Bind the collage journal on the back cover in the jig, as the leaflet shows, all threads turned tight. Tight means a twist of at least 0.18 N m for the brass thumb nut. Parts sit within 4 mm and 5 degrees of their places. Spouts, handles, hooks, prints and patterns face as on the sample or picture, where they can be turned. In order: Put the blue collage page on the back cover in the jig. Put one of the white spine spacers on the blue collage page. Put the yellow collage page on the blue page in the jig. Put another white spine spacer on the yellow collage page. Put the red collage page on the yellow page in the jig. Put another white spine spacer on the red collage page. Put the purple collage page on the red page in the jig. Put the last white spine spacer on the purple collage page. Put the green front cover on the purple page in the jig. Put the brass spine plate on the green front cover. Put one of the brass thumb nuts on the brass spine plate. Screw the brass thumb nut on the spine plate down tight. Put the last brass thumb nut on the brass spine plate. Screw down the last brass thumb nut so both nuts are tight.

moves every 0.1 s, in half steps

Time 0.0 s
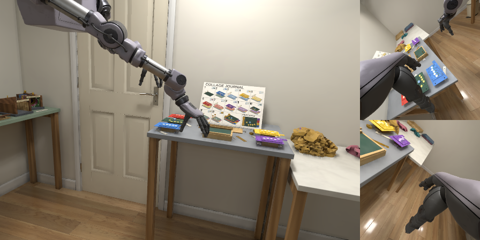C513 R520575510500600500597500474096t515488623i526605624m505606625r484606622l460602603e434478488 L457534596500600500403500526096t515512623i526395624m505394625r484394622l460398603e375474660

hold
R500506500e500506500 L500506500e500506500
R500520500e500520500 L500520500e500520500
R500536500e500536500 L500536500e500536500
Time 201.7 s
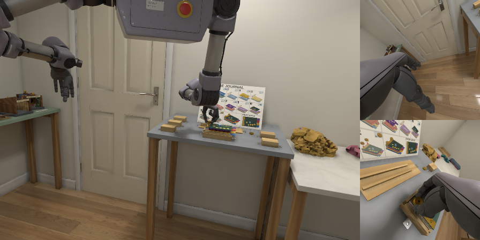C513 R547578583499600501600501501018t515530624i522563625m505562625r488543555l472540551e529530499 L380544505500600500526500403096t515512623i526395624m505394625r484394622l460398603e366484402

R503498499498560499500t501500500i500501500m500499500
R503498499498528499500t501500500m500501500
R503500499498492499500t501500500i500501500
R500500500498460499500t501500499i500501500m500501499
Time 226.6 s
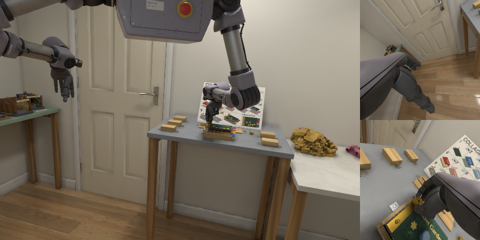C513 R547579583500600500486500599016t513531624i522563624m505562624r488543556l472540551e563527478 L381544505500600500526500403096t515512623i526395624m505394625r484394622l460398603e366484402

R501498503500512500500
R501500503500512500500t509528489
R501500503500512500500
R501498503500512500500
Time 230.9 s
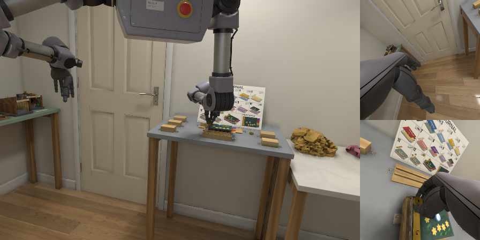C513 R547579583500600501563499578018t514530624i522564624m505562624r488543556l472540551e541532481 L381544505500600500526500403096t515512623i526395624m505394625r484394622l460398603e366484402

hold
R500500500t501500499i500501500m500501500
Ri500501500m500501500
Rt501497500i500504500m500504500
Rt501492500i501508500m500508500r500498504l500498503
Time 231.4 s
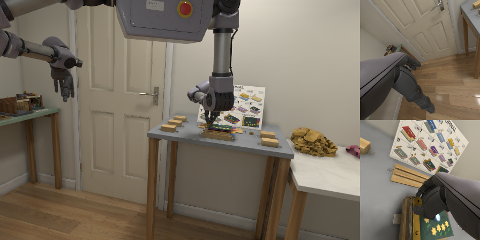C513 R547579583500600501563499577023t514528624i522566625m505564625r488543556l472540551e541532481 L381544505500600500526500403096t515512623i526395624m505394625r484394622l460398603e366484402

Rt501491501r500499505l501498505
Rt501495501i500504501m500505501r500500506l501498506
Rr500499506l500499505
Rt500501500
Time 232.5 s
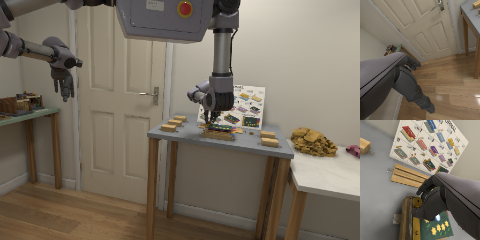C513 R547578583500600501564500577037t515521624i523573626m505573625r489540566l473538559e541532482 L381544505500600500526500403096t515512623i526395624m505394625r484394622l460398603e366484402

R533474508500492500500
R564486509498482499500
R593498511498468499500
R607510513500456500500
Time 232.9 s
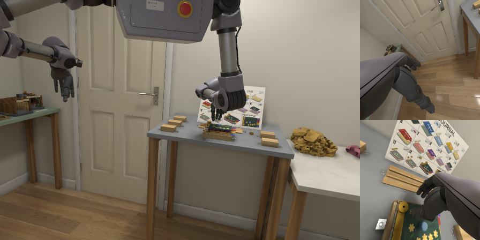C513 R558575585500600500554500584038t515520624i523574626m505573625r489540566l473538559e556529482 L381544505500600500526500403096t515512623i526395624m505394625r484394622l460398603e366484402

R613516515500448500500
R614520513500446500500
R611520514500448500500
R611520514500448500500
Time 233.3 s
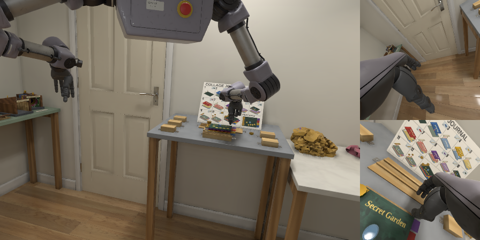C513 R581579587500600499519501598039t515520624i523574626m505573625r489540566l473538559e585515484 L381544505500600500526500403096t515512623i526395624m505394625r484394622l460398603e366484402

R610518515500450500500
R608520514500452500500
R602524513500458500500
R590528512502464501500
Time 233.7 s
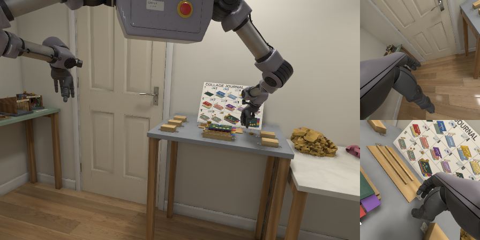C513 R604583591501600499486501599039t515520624i523574626m505573625r489540566l473538559e597503493 L381544505500600500526500403096t515512623i526395624m505394625r484394622l460398603e366484402

R561534509502476501500
R534534506
R509526501
hold
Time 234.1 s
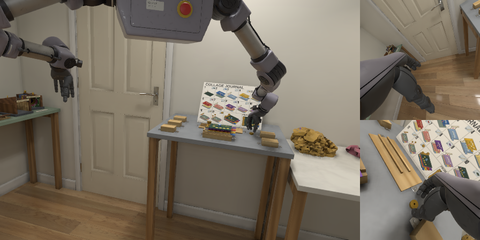C513 R613589592500600500475500597039t515520624i523574626m505573625r489540566l473538559e594503502 L380544505500600500526500403096t515512623i526395624m505394625r484394622l460398603e366484402

hold
R500500500
hold
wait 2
R498510496500498500500
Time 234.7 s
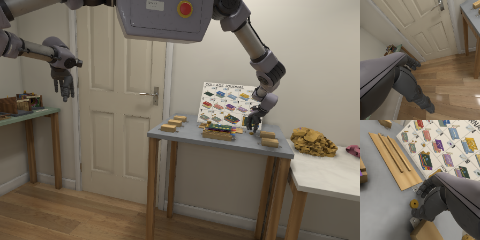C513 R613590592500600500475500597039t515520624i523574626m505573625r489540566l473538559e594504502 L381544505500600500526500403096t515512623i526395624m505394625r484394622l460398603e366484402

R497520493
R497522493500498500500
R499516497500498500500
R500510500
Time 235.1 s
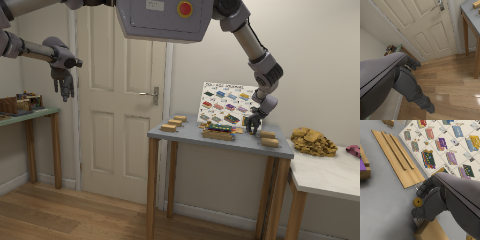C513 R613593591500600500474500596039t515520624i523574626m505573625r489540566l473538559e592505504 L381544505500600500526500403096t515512623i526395624m505394625r484394622l460398603e366484402

hold
hold
Rt500502500i500497500m500498500
Rt500505500i499494500m500495500
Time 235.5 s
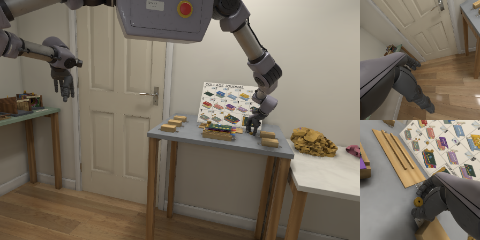C513 R612594591500600500474500596037t515521624i523572626m505572625r489540566l473538559e591505504 L381544505500600500526500403096t515512623i526395624m505394625r484394622l460398603e366484402

Rt500505500m500495500
Rt500505500i499494500m500495500
Rt500504500i499494500m500495500
Rt500504500i499494500m500495500
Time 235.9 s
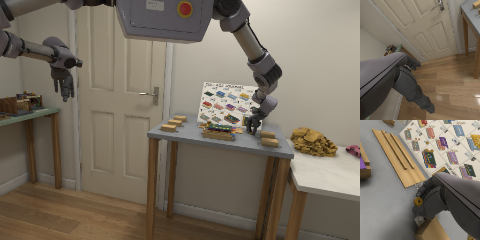C513 R612594591500600500474500596024t515527624i522565626m505566625r489540566l473538559e591505504 L381544505500600500526500403096t515512623i526395624m505394625r484394622l460398603e366484402

Rt500504500i499493500m500495500
Rt500504500i499493500m500495500
Rt500499500i500499499m500495500
Rt501505499i500497499m500499499
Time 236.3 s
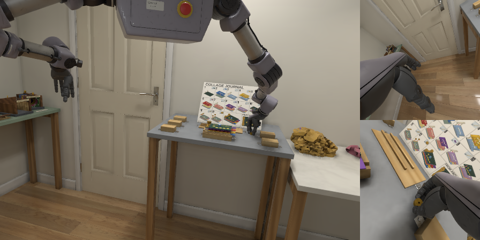C513 R612594591500600500474500596020t515526625i522561626m505562626r489540566l473538559e591505504 L381544505500600500526500403096t515512623i526395624m505394625r484394622l460398603e366484402

Rt501511497i500496498m500498498r500500498l500500498
Rt501513497i500494499m500498498r500500497
Rt501509498i500495499l500500497
Ri500495498r500500497
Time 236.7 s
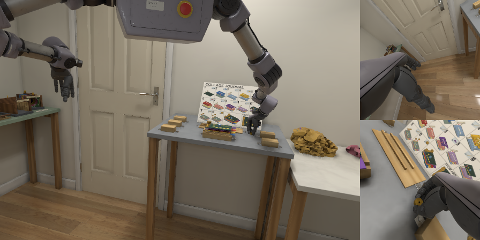C513 R612594591500600500474500596018t515529624i522561626m505563625r489540563l473538557e591505504 L381544505500600500526500403096t515512623i526395624m505394625r484394622l460398603e366484402

Ri500494498r500500497l500500498
Rt501509498m500496499l500500498
Rr500500497l500500498
R500498500l500501498
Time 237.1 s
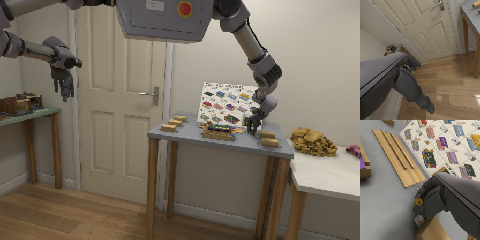C513 R612594591500600500474500596018t514529624i522561626m505563625r489540559l473538554e591505504 L381544505500600500526500403096t515512623i526395624m505394625r484394622l460398603e366484402

R500486500m500496498r500501497l500501498
R498470499500498500500t502510497l500501498
R484452494500490500500r500501498l500501498
R464444488500478500500r500501499
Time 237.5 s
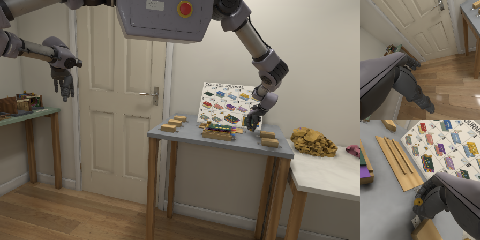C513 R610587590501600500469500595018t515529624i522561626m505562625r488541557l472539552e596502500 L381544505500600500526500403096t515512623i526395624m505394625r484394622l460398603e366484402

R443450481500462500500t501511497i499493498m500495498r500501499l500501499
R430462480500448500500r500501499l500501499
R422474477499438502500r500501499
R420480476499436502500
